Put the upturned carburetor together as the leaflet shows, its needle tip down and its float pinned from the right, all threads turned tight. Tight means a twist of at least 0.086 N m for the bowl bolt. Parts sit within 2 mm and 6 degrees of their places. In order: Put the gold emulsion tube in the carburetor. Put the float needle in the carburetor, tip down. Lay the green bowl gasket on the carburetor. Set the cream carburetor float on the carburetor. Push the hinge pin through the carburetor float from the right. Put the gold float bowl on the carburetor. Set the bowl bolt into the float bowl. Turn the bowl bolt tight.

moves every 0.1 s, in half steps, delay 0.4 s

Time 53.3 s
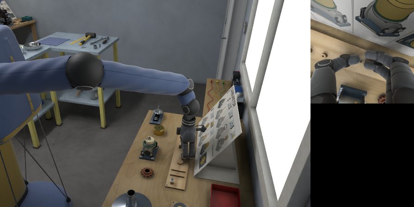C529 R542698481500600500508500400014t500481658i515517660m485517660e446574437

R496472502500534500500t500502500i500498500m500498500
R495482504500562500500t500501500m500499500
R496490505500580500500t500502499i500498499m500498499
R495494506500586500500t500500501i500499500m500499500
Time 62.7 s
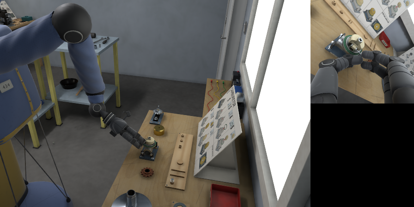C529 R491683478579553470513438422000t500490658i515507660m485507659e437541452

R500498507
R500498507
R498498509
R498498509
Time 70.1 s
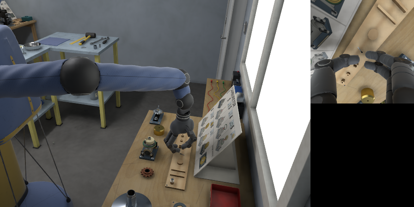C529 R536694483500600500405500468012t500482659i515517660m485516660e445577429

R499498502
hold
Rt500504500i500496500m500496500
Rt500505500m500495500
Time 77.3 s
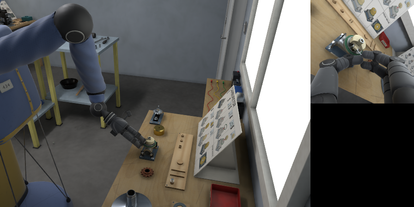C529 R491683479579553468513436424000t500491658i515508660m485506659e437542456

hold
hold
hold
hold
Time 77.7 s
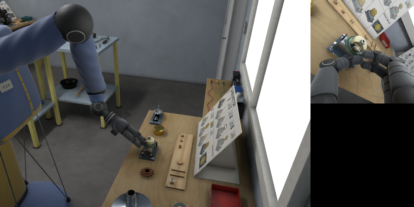C529 R492683479579553468513436424000t500491658i515508660m485506659e437542457

R496496502t500500501
R493496502t500498500i500502500m500502500
R492496501t500497500i500503500m500503500
R488492503504502501500t500495500i500504500m500505500
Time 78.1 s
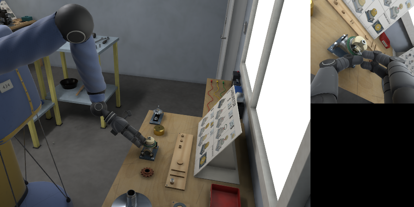C529 R492683480579553468513436424000t500491658i515508660m485506659e437542457

R484488505510504503500t500492500i500508499m500510500
R486488505521510506500t500488501i500512500m500514501
R491492505530514508500t500490500i500510500
R494494505533516510500
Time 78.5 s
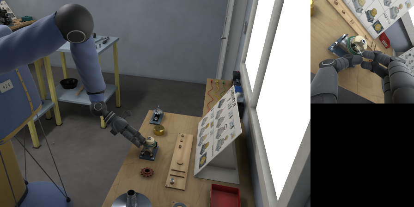C529 R491683480578553468513436424000t500489658i515511660m485508659e437541456

R495494506533516513500m500503500e479494406
R497494508533518513500
R495496509531518512500
R495498509531520512500e486524406
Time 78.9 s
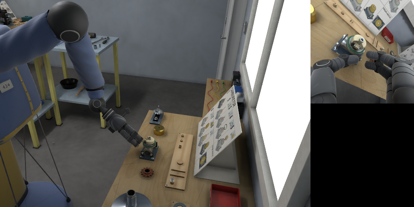C529 R488682481572563473507453412022t500477659i515522660m485522660e434539442

R498498509530520513500e490550391
R501498506530522513500e490552401
R502502504527522514500
R505502506526520512500
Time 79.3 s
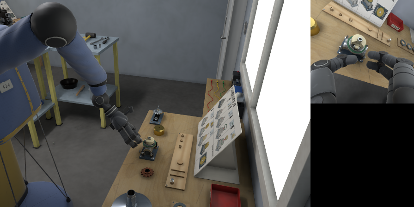C529 R487682482564574478499473404024t500476658i515522660m485523660e430539424

R508504506520516510500
R505502504512510507500
hold
hold
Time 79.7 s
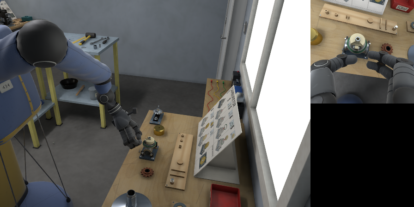C529 R487683483553583485484493402024t500476658i515523660m485523660e428547409

hold
R485494503499502502500t500492500i500508500m500508500
R474490505498508503500t500487503i500516506m500516506
R470490507496516505500t500484512i500519516m500519516
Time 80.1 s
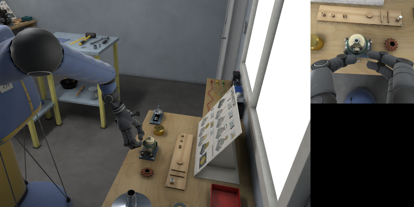C529 R488683483549587489477500403024t500476658i515523660m485523660e428549405

R474492508494524508500t500476517i500525516m500525516
R480492507493526510500t500475514i500519510m500519510
R484494508491528508500i500517504m500517504e518486565
R484496508490528507500e515472579
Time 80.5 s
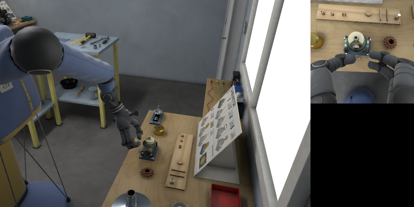C529 R485682484547587486473499404043t500467660i515532663m485532664e428547409

R484496508490528507500e510464589
R484494508491528505500t500498499e509474580
R485494506489530504500e508480582
R485498503488528503500e503476591
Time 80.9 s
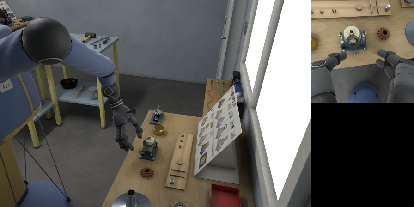C529 R480682484536589472453491412096t500440677i515558678m485558678e432542424

R487498507488526503500e500474596
R484496508488528503500e500478596
R485496506486528502500e504494584
R484498505486526502500e504500584
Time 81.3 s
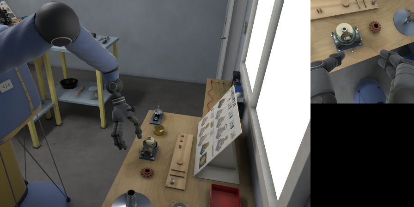C529 R477681485526587458436484425099t500438676i515560678m485560678e432536442

R485500506486526499500e499500590
R485500506484526498500e502510582
R485506506484524498500e512528567
R490514503484522498500e516540561
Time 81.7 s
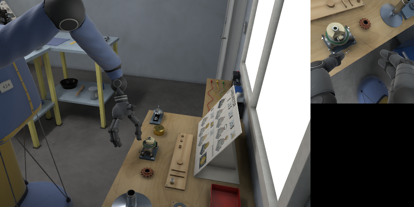C529 R474681485517583447424477440100t500438676i515560678m485560678e432532461

R499520502486520499500e512536567
R504522501491512498500e503524558
R507516500e501512538
R504508498e501506518
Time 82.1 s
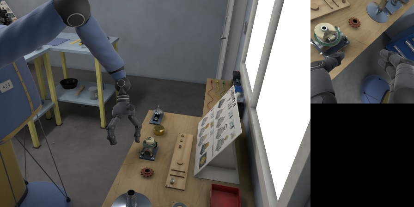C529 R471682486507577436414473458100t500438676i515560678m485560678e433536477

Re501504506
R499498502
hold
R499498502
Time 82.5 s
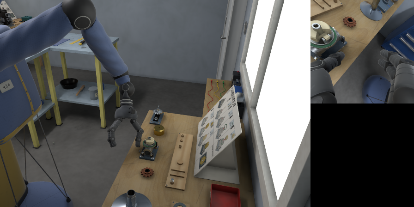C529 R472686485503573432410471466100t500438676i515560678m485560678e433538485

R502504501
R506510499
R506512499
R502510501
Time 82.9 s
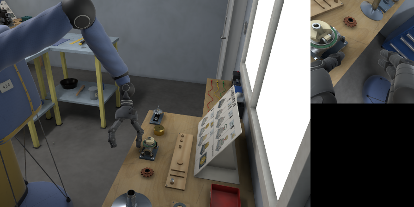C529 R472687485503573432410472466100t500438676i515560678m485560678e433538485

R499508502
R496508502
hold
R496500502
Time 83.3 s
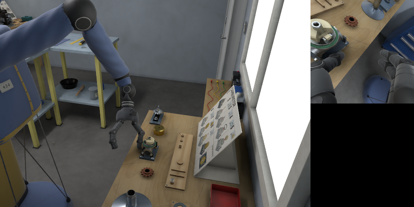C529 R473689485503573432410472466100t500438676i515560678m485560678e434541486

R494498501
R492498501
R492498501t500500501
R493498502
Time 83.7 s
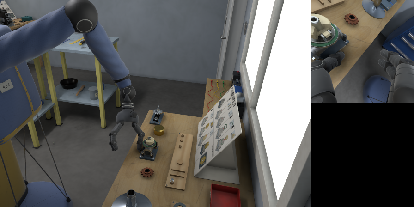C529 R473691485503573432410472466100t500438676i515560678m485560678e435542486

R493498502
R490500503t500501500
R490500503
R492498504
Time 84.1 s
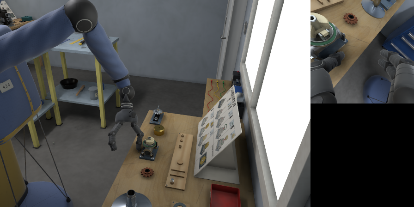C529 R472691485503573432410472466100t500437677i515560678m485560678e435541485

R492498504t500501500
R492498504
hold
R495498504
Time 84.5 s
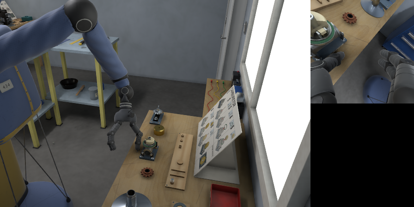C529 R470691485504573432410472466100t500438677i515560678m485560678e435541485

hold
R495500504
hold
hold
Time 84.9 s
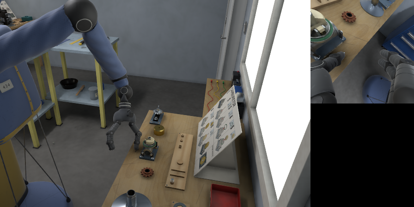C529 R469691486503573432410472466099t500438677i515560678m485560678e435541486

R499498502
hold
hold
R496498505499506502500
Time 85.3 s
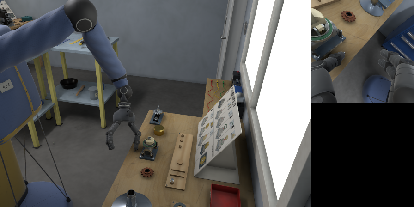C529 R469691486503573432410472466099t500438677i515560678m485560678e435541486

R494498508499510502500
R494498511500514500500
R494498511500516500500
R494498511499518502500
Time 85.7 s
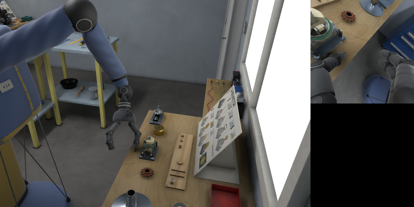C529 R469691487501573432409472468099t500438677i515560678m485560678e435542486

R494498511499518502500t500499499
R494498511500516500500
R495498509500512500500
R496496505
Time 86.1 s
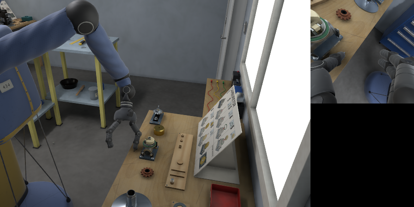C529 R468691488494573432407472478099t500439677i515560678m485560678e436544486

R499494502500502500500t500500501
R500492500
R500492500
R499490502
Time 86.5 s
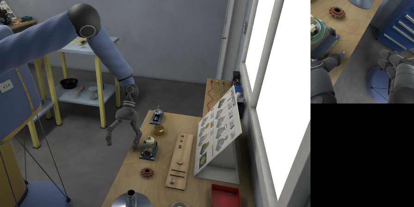C529 R467691490488573433405471486100t500438676i515560678m485560678e437546486

R499488502
R499486502
R496486502
R496490502
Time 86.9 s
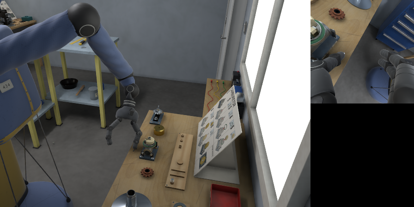C529 R467689490488573433405472487100t500438677i515560678m485560678e436545486

hold
hold
hold
R495488504504494505500t500508500i500491500m500492500
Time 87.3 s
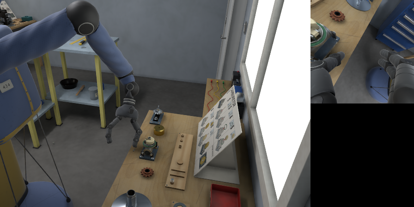C529 R467687490488573433405472487100t500438677i515560678m485560678e436543486

R494476505510488510500t500512500i500488500m500488500
R498474503516480515500i500488500m500488500e488464466
R504480498521472519500t500507500i500488493m500488494
R505488496523470520500t500505499i500488488m500488488
R509492495524468518500t500509491i500487483m500487483
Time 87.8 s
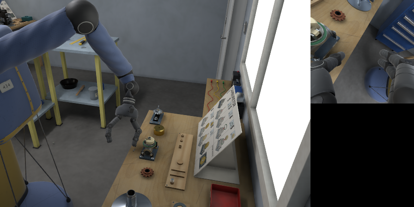C529 R466685491488575435407469482088t500444677i515554678m485555678e435541483

R511496496524466518500t500511485i500489488m500489487
R509498495522466517500t500512484i500489494m500489493
R509500495522466514500t500510489i500490498m500490498
R508500496522466514500t500507495i500487500m500488500e505510415
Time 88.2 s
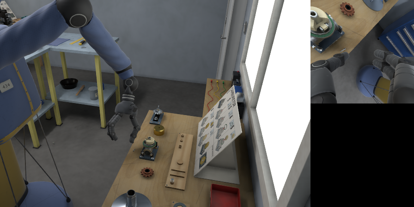C529 R468683490490584446421460452057t500455672i515536664m485536664e432533472

R506498495522464514500t500505499i500488500m500488500e505516411
R508500493521464511500t500504500i500495500m500495500e504520410
R508500496521464509500t500506500i500496499m500495499e504524410
R507504498521464509500t500512500m500497500e501522417
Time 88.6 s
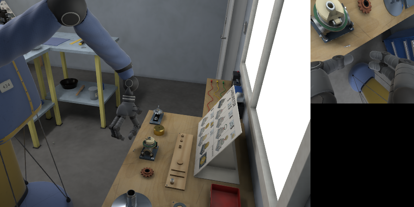C529 R470683489492590457440461430035t500467659i515525660m485525660e432531458

R507504498521462509500t500501499m500498499e500532414
R505502496521462506500t500500499i500497499m500498499e499534413
R506504495519462505500t500504500i500499500m500499500
R506504495519462505500t500506500
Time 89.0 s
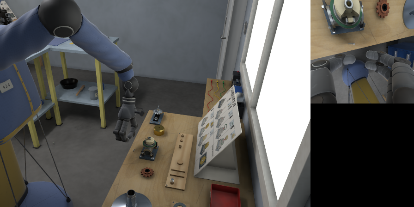C529 R472684488495595470465470411021t500474659i515518660m485518660e432535440

R507506498520462503500t500506501m500500501
R507508498520462500500t500501500i500499500m500499500
R505510496518460499500t500501500e492540425
R505514496518462499500t500501500i500501500m500501500e494552422
